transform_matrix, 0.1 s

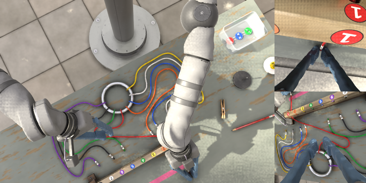R 666 -111 136, 24 45 -86, 31 -87 -37, 13. L 863 153 22, 67 24 -71, -33 94 0, 5. Camera 647 -3 877, -13 2 -99, 16 99 0
right matrix: 0.920 0.311 0.239 0.666 0.178 -0.874 0.451 -0.111 0.349 -0.372 -0.860 0.136; gripper: 0.013
left matrix: -0.666 -0.332 0.668 0.863 -0.234 0.943 0.236 0.153 -0.708 0.001 -0.706 0.022; gripper: 0.005

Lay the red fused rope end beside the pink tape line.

right matrix: 0.920 0.311 0.239 0.665 0.178 -0.874 0.451 -0.111 0.349 -0.373 -0.860 0.137
left matrix: -0.667 -0.332 0.667 0.863 -0.234 0.943 0.236 0.153 -0.707 0.001 -0.707 0.022; gripper: 0.023
